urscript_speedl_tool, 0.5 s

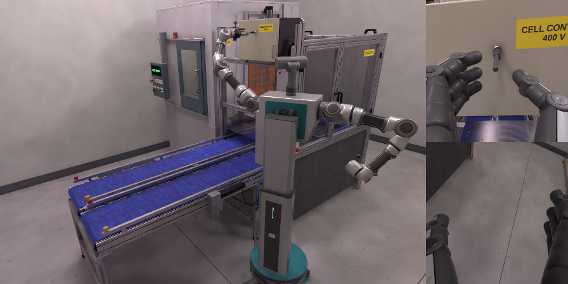R 931 882 1605, 61 47 63, 79 -31 -53, 126, tips 0 -75 145, 23 74 147, 0 74 147, -23 74 147. L 270 28 2512, 79 -4 62, 62 15 -77, 40, tips 0 30 145, 23 -27 146, 0 -27 146, -23 -28 146. Base. Camera 1929, -1 37 93, 100 4 0

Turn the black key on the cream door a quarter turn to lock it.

speedl(in_tool([0.000, 0.000, 0.000, 0.00, 0.00, 0.00]), a=5) # right
rq_move(0) # right
set_thumb([0.000, 0.000, 0.000]) # right
set_index([0.000, 0.000, 0.000]) # right
set_middle([0.000, 0.000, 0.000]) # right
set_ring([0.000, 0.000, 0.000]) # right
speedl(in_tool([-0.006, 0.001, 0.099, 0.00, 0.00, 0.00]), a=5) # left
rq_move(209) # left
set_thumb([0.000, -0.018, 0.001]) # left
set_index([0.000, 0.017, 0.000]) # left
set_middle([0.000, 0.017, 0.000]) # left
set_ring([0.000, 0.017, 0.000]) # left
set_base([0.000, 0.000, 0.000])
